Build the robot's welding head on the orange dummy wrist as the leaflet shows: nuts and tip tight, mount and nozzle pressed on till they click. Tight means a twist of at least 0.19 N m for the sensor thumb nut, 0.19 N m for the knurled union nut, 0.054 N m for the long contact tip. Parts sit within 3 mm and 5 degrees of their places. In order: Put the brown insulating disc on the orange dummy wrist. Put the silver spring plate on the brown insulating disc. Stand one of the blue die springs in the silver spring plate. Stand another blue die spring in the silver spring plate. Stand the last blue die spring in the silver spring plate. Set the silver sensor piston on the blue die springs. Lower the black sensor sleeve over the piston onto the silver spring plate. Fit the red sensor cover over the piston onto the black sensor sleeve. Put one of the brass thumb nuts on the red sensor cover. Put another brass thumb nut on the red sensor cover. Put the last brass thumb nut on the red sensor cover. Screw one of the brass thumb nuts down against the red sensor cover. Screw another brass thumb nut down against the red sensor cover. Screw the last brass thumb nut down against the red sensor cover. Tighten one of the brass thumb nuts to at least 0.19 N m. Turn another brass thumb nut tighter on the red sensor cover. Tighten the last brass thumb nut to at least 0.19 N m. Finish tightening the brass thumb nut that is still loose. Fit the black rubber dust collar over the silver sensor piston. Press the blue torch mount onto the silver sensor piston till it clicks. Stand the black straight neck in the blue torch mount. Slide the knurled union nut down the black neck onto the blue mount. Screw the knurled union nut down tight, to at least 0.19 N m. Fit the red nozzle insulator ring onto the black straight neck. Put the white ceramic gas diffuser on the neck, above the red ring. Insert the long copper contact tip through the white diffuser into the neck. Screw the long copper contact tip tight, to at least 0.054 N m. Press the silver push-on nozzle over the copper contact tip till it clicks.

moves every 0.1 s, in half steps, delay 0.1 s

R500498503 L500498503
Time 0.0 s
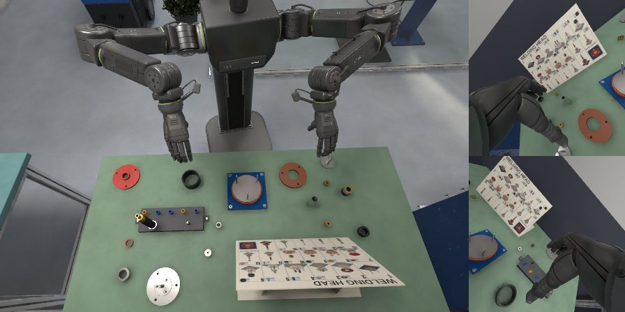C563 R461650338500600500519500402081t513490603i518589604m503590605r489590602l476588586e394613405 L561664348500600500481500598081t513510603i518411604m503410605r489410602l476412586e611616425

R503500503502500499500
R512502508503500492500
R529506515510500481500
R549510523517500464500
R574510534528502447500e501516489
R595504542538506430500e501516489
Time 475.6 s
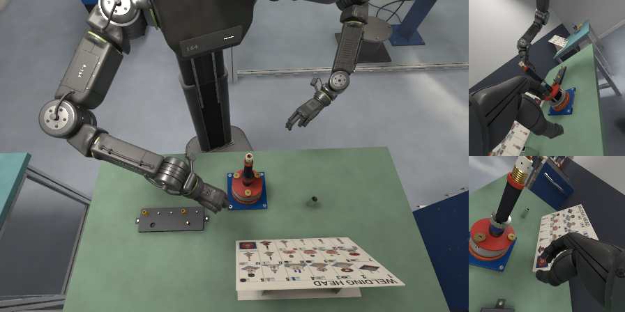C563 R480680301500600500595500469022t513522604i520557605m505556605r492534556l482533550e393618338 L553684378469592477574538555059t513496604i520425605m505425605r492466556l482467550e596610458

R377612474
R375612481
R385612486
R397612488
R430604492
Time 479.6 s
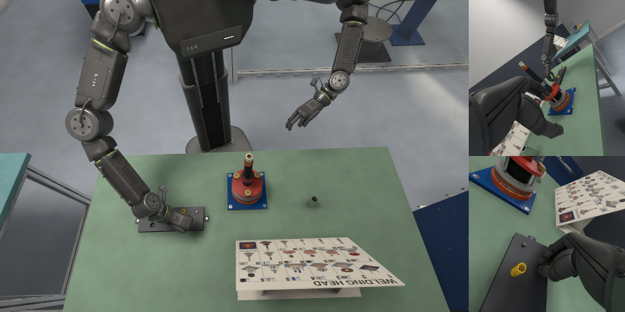C563 R450724295500600500595500468001t513531604i520543605m505546605r492533551l482533546e393636349 L553684378469592477574538555059t513496604i520425605m505425605r492466556l482467550e596610458

R498482501
R498464501r500501498l500501498
R498444501
R504430505500498500500
R524410516500492500500
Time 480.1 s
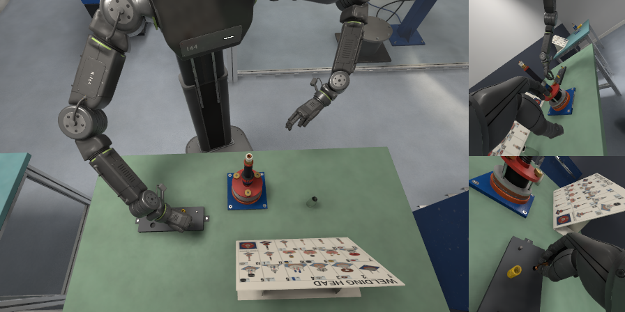C563 R450719295500600500595500468001t513531604i520543605m505546605r492534548l482534543e390633348 L553684378469592477574538555059t513496604i520425605m505425605r492466556l482467550e596610458

R546394529500484500500r499501499l500501499
R566384543500476500500
R580380553500470500500
R588378556503468500500e503456473
R589378557503468500500r500502500e514462470
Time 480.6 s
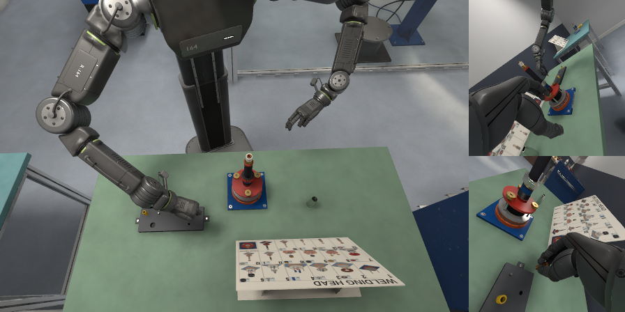C563 R461698302500600499598500481001t513531604i520543605m505546605r491535547l482535542e385623345 L553684378469592477574538555059t513496604i520425605m505425605r492466556l482467550e596610458

R591378559503468500500e522466468
R591378559500466500500e531470465
R592378558500466500500e540470463
R592378558500466500500
R591378559501468502500
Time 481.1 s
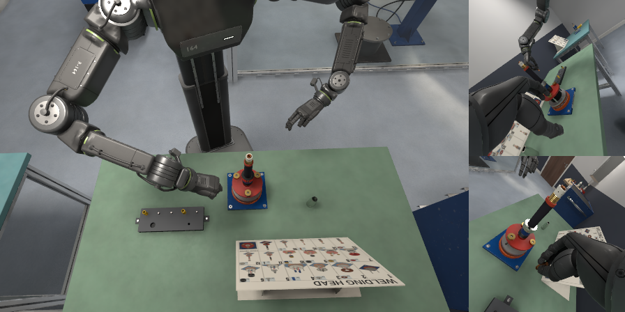C563 R479674312499600500600501503001t513531604i520543605m505546605r491537547l482535542e388616339 L553684378469592477574538555059t513496604i520425605m505425605r492466556l482467550e596610458

R589378557501468502500
R589378557500468500500
R589380557500466500500
R589386557500466500500
R585402556500468500500
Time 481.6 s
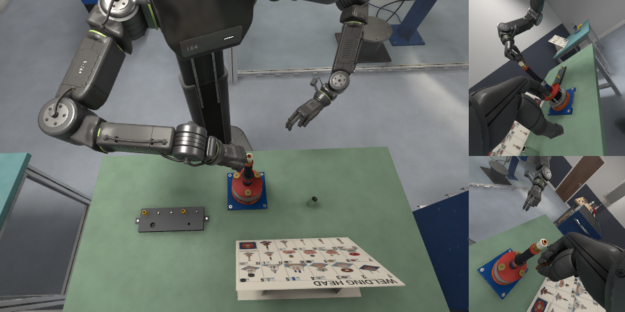C563 R497650323499600499597501525001t513531604i520543605m505546605r491537547l482535542e402610331 L553684378469593477574538555059t513496604i520425605m505425605r492466556l482467550e596610458

R562452541500478500500
R535500525e540498492
R513522512502494499500
hold
R497510503
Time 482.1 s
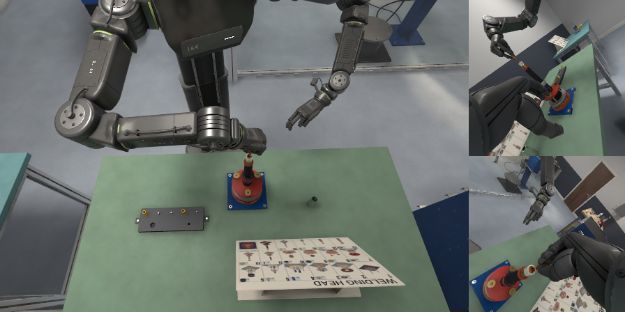C563 R508644329498600499593502537001t513531604i520543605m505546605r491537547l482535542e414607327 L553684378469592477574538555059t513496604i520425605m505425605r492466556l482467550e596610458

hold
hold
hold
R494502502496502495500
R490506504495502491500
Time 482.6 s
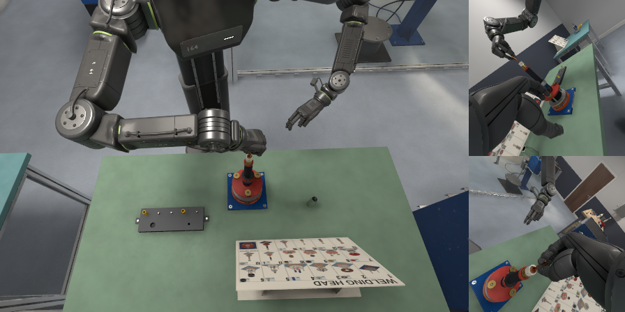C563 R508645329499600500593501537001t513531604i520543605m505546605r491537547l482535542e414608327 L553684378469592477574538555059t513496604i520425605m505425605r492466556l482467550e596610458

R490512504
R493516504498502494500
R496514501499506496500
R498510501499514498500
R498504501500522500500
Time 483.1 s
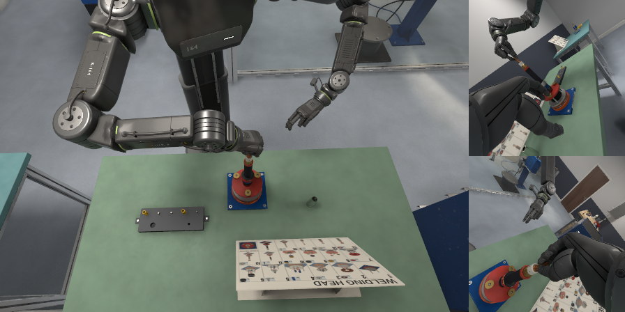C563 R507648329503600497594498535001t513531604i520543605m505546605r491537547l482535542e411609328 L553684378469592477574538555059t513496604i520425605m505425605r492466556l482467550e596610458

R497500503500528500500
R497500503500532500500
R497500503500534500500
R498500501500534500500
R497500503500532500500
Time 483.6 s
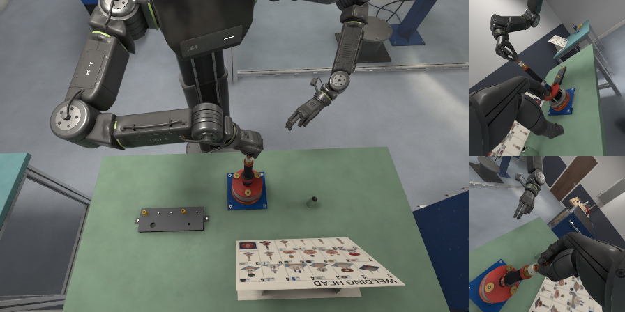C563 R507648330502600497599498516001t513531604i520542605m505546605r491537547l482535542e409609328 L553684378469592477574538555059t513496604i520425605m505425605r492466556l482467550e596610458

R498500501500532500500
R497500503500532500500
R498500501500534500500
R498500501500534500500
R498500501500534500500
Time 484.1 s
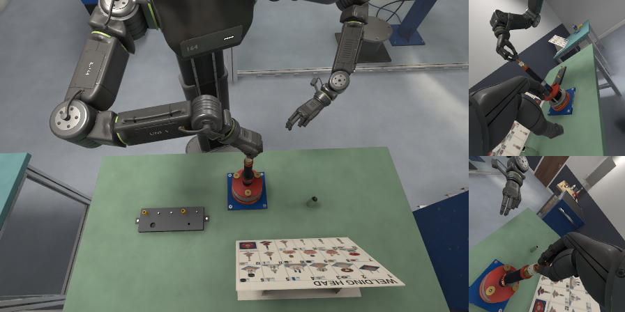C563 R507648330501600497600499493001t513531604i520542605m505546605r491537547l482535542e409610329 L553684378469592477574538555059t513496604i520425605m505425605r492466556l482467550e596610458

R497500503499534498500
R497500503499534498500
R497500503500532500500
R498500501500532500500
R498500501500528500500
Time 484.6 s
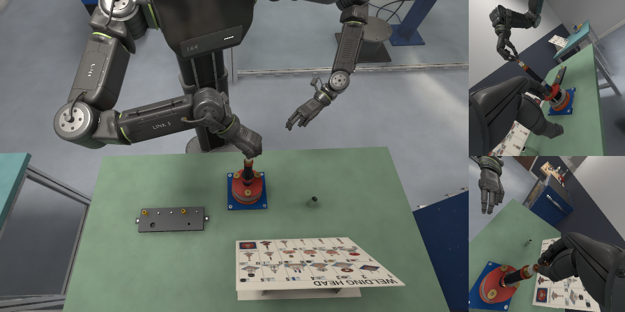C563 R507648330500600496595499470001t513531604i520542605m505546605r491537547l482535542e410612329 L553684378469592477574538555059t513496604i520425605m505425605r492466556l482467550e596610458

R498500501500520500500e509498498
hold
hold
hold
hold
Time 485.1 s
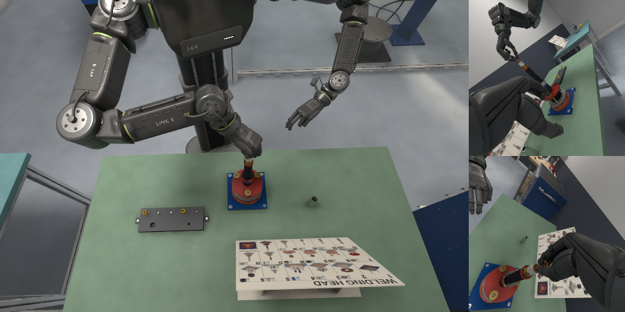C563 R507648330500600496592499460001t513531604i520542605m505546605r491537547l482535542e411612329 L553684378469592477574538555059t513496604i520425605m505425605r492466556l482467550e596610458

Rt503510496m499493496
Rt502508498i499497499m500494497
Rt500503499i500499499m500498499
Rt499499500i500501500m500501500
Rt500499500i500501500m500502500
Rt500498500i500502500m500502500
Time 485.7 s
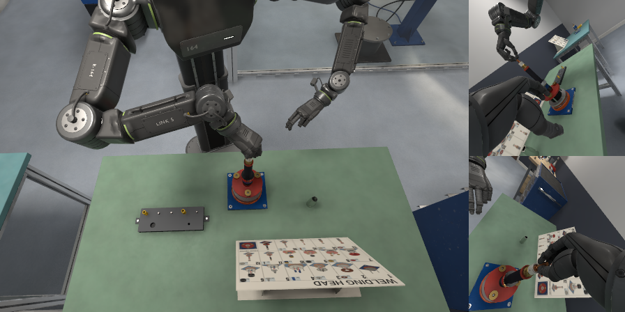C563 R507648330500600496592499460003t513530604i521544605m505547605r491537547l482535542e411612329 L553684378469592477574538555059t513496604i520425605m505425605r492466556l482467550e596610458

Rt500498500i500502500m500502500
Rt500496500i500504500m500504500
Rt500498500i500505500m500504500
Rt500500499i500503500m500502500
Rt500501500i500505500m500501500r500500501l500499501
Rt500500501r500498505l500498504
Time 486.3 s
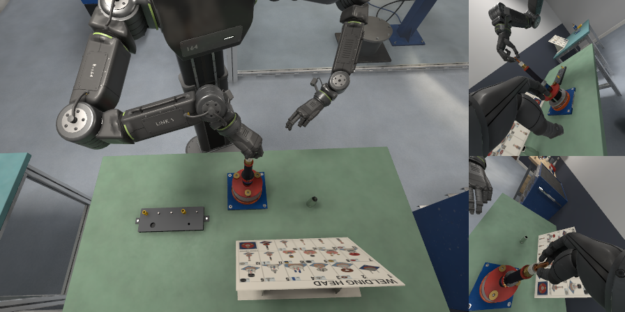C563 R507648330500600496592499460011t513527604i521549605m505552605r491537547l482535542e411612329 L553684378469592477574538555059t513496604i520425605m505425605r492466556l482467550e596610458

Rt500499501r500499503
Ri499501500r500498505l500500504
Rr500500503l501500503
Rl501500503
Rr500500502l501499502
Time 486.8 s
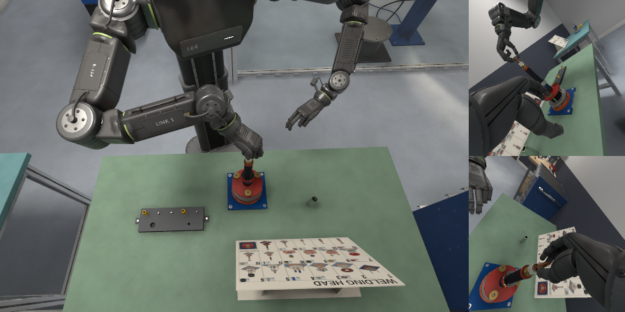C563 R507648330500600496592499460013t513526605i520552605m505552605r492534553l482534547e411612329 L553684378469592477574538555059t513496604i520425605m505425605r492466556l482467550e596610458

Rl500500501
R497498503500496500500l500500501
R497500503501480502500r500499501
R498500501502458506500
R498500501504430510500
R500500500502404514500
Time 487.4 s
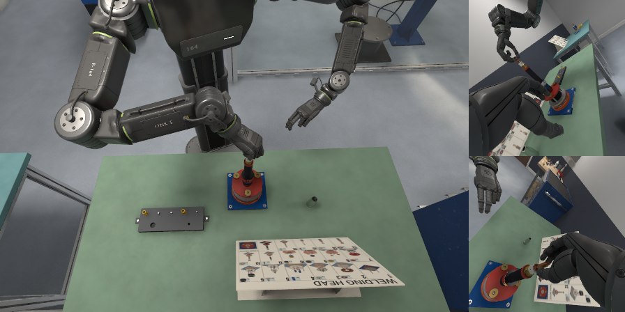C563 R507648330498600497596501473013t513526605i520552605m505552605r492534555l482533550e411611328 L553684378469592477574538555059t513496604i520425605m505425605r492466556l482467550e596610458

R500500500500386516500
R501498502499376517500
R503498503496372517500e568474486
R502498506495370515500e576446484
R501498507491368513500e585418485
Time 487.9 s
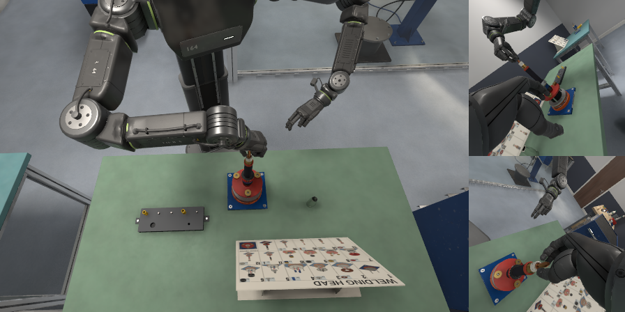C563 R507649330489599491587514548013t513526605i520552605m505552605r492534555l482533550e417606326 L553684378469592477574538555059t513496604i520425605m505425605r492466556l482467550e596610458

R500498506486368512500e591398490
R497498503484370509500e591388498 Le500502500
R494498502482370507500e592390508
R493498501481374506500e584394517
R493498501481380503500e576402524
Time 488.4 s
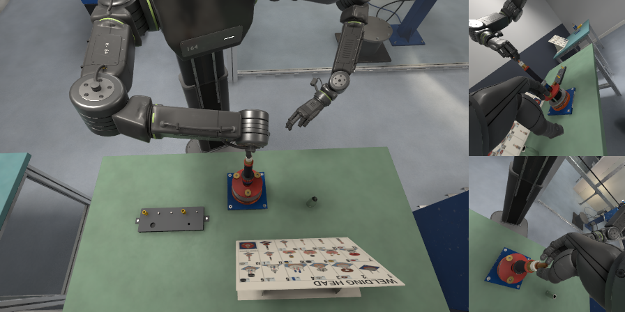C563 R508649330498597474516526595014t513526605i520552605m505552605r492534555l482533550e434588324 L553684378469592477574538555059t513496604i520425605m505425605r492466556l482467550e596610458

R492500499484396500500e558420524
R492500499489418499500t500503500i500498500m500497500
R494500500492448499500t500506500i500496500m500495500
hold
Rt500505500i500496500m500495500
